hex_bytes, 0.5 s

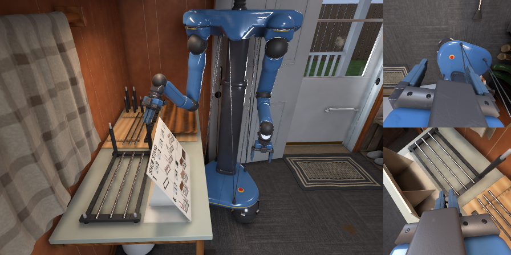R -237 535 993, -29 79 -54, -88 0 48, 11. L 420 836 1050, 0 100 0, -98 0 18, 94. Base. Camera 1549, 0 50 86, 100 1 0

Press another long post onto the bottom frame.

7DB81781B800800800FEB800800800800800800000800800800
